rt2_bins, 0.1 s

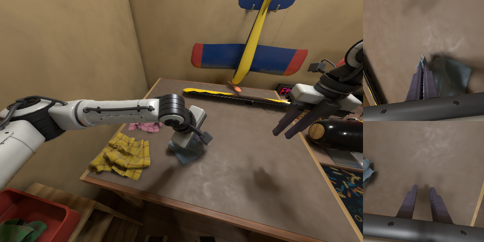R 421 -353 972, 2 8 -100, -26 -96 -8, 30. L 453 -80 895, 32 -40 -86, -69 52 -50, 4. Base. Head 0 45. Camera 151 0 1301, 71 0 -71, 0 -100 0

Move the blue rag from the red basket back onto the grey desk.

0 128 128 128 128 128 128 195 120 129 122 128 129 128 255 128 128 128 128 128
